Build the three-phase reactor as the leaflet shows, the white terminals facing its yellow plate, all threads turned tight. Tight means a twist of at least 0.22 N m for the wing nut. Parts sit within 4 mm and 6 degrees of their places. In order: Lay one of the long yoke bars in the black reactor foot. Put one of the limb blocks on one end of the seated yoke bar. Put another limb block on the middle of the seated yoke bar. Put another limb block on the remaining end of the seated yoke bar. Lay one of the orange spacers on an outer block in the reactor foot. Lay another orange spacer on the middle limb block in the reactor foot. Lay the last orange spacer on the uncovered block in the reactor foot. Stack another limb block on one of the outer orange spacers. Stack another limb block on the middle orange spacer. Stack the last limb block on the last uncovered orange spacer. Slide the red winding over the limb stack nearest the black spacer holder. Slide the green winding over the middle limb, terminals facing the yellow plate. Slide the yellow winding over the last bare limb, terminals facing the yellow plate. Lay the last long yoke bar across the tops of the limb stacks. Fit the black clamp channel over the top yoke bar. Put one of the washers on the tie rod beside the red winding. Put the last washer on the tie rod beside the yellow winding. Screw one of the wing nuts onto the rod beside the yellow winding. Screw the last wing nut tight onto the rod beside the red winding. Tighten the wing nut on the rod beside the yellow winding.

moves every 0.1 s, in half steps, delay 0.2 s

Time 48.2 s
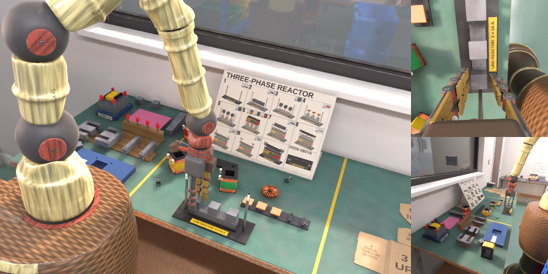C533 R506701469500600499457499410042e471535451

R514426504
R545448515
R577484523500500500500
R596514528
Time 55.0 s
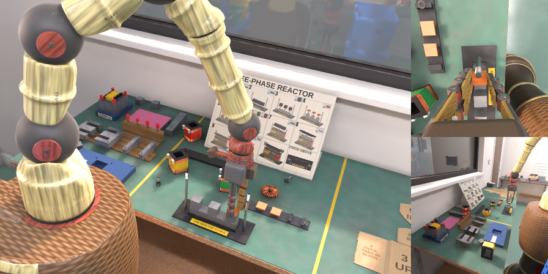C533 R533696456500600499458499409029e481536443

hold
hold
hold
hold
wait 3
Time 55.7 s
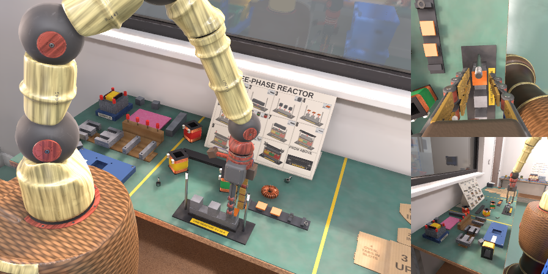C533 R532696457500600499458499409042e481537443

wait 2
R497480500
R497460500
R497428500
R498406501
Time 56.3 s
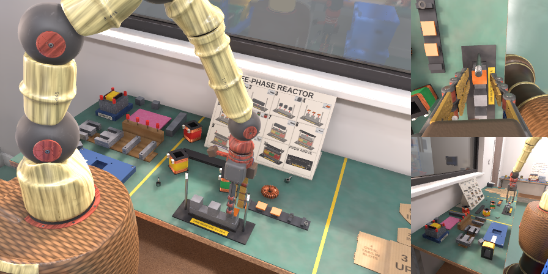C533 R533694457500600499458499409042e481536442

R509394508
R522402518
R548442538500502500500
R571486558
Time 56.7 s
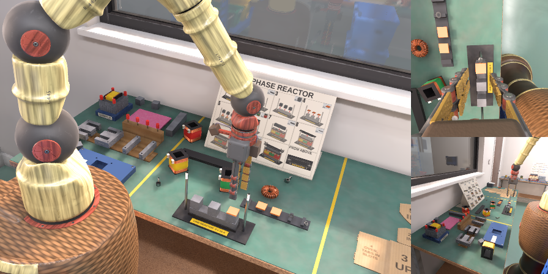C533 R534675458500600500458500409042e470527440

R580528566501500502500
R580546562
R564566552
R549576540
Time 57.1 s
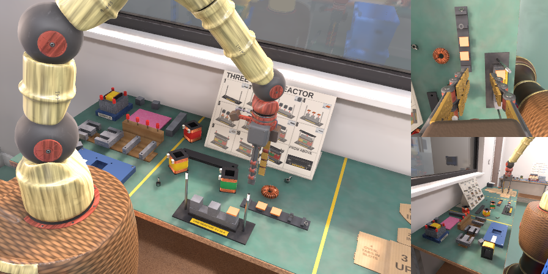C533 R549674469499600499458499409042e476530444

R527590525
R510594510
R498578501
R496550498
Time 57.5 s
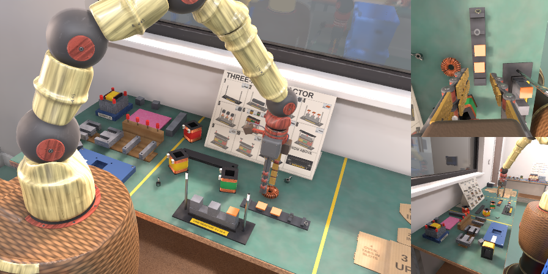C533 R558691477499600499458499409042e491543452

R496520498
R496504498
hold
hold
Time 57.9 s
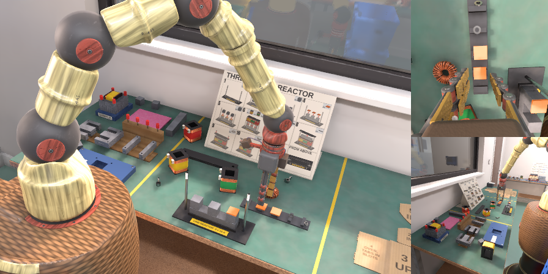C533 R558701477500600500458500409042e496550454

R497504500
R497512500
R496524498
R496528498500500500497
